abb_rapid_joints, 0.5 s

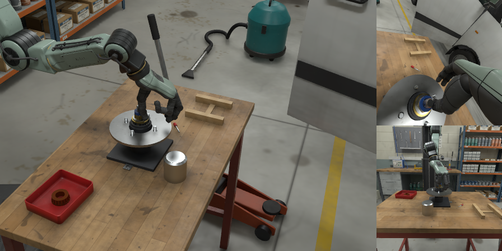R joints 26 28 83 17 -86 -34, 673 -204 145, -12 -2 -99, 98 18 -12, 51, tips 17 25 148, 31 96 150, 8 95 150, -14 48 79. Torso joints 729. Base. Camera 681 -1312 898, 7 81 -58, 100 -6 4
MoveAbsJ [25.6,28.0,82.9,17.3,-86.1,-33.6], vmax, fine, tool0;
g_MoveTo 51.1;
Set_thumb [16.8,25.3,147.8];
Set_index [31.0,95.8,149.7];
Set_middle [7.7,95.3,149.7];
Set_ring [-13.7,48.0,79.4];
Set_torso [729.1];
Set_base [0.0,0.0,0.0];

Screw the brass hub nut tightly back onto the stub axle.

MoveAbsJ [28.9,18.5,96.3,23.0,-85.3,-35.5], vmax, fine, tool0;
g_MoveTo 46.9;
Set_thumb [19.2,23.9,149.0];
Set_index [30.0,91.7,149.7];
Set_middle [8.7,91.0,149.6];
Set_ring [-13.7,48.0,79.5];
Set_base [-0.1,0.0,0.0];
